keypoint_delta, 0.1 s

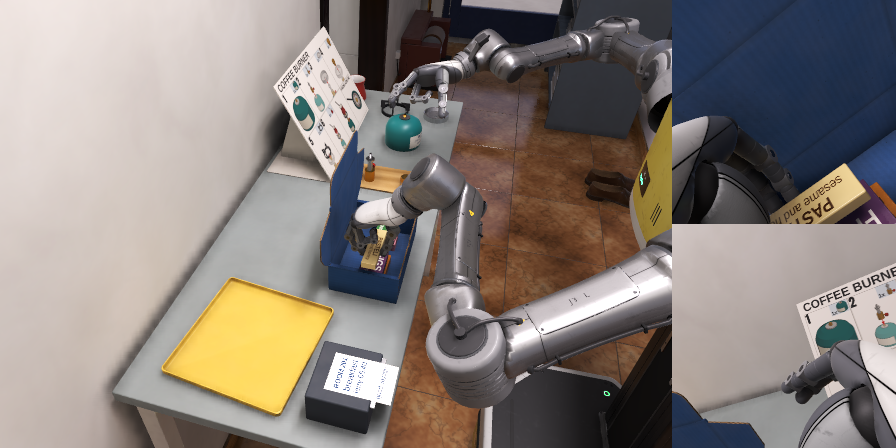R 191 616 1145, -38 50 -78, -90 0 44, 104, tips 9 -10 133, 26 112 135, 6 113 135, -11 43 71. L 75 763 812, 0 100 0, 96 -1 -29, 25, tips 15 -29 134, 26 -70 136, 7 -70 136, -11 -46 60. Base. Camera 875, 0 65 76, 100 0 0

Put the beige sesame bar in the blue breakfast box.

R500500500t500500500m500500500r500500501 L508500526485500505513499496t500485497i499507498m500507497r500500500 B500500500
